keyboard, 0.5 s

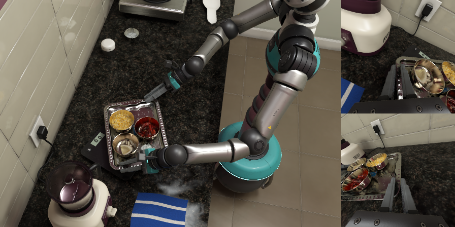R -41 1165 887, -79 50 -35, -18 36 92, 15. L -115 1165 581, -77 63 12, -16 -37 91, 13. Camera 2081, 4 82 57, 100 -4 0

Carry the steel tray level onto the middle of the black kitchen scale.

R> a47 f9 s37 q4 x15 L> a23 f10 s40 q4 x13
